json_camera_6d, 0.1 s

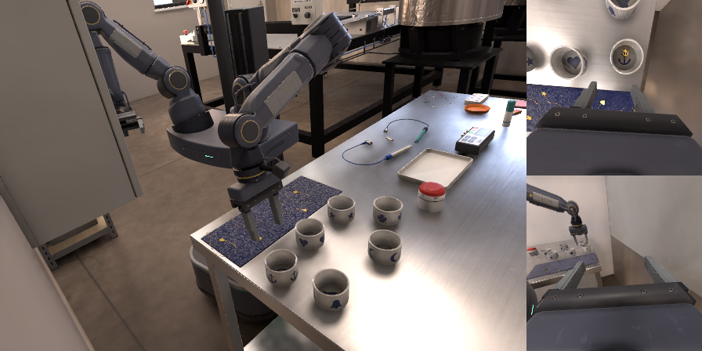R -436 -129 1033, 40 47 -79, -91 27 -31, 110. L 7 114 740, 24 91 34, -71 41 -57, 63. Camera 545, -11 -87 -49
{"right": {"position": [-0.436, -0.129, 1.033], "rotation": [-0.066, -0.841, -0.537, -0.913, 0.268, -0.309], "gripper": 0.110}, "left": {"position": [0.007, 0.114, 0.740], "rotation": [0.657, 0.107, -0.747, -0.714, 0.406, -0.570], "gripper": 0.063}}

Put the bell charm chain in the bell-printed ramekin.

{"right": {"position": [-0.436, -0.129, 1.032], "rotation": [-0.066, -0.842, -0.536, -0.913, 0.268, -0.309], "gripper": 0.110}, "left": {"position": [-0.011, 0.100, 0.780], "rotation": [0.760, 0.030, -0.649, -0.590, 0.452, -0.670], "gripper": 0.103}}
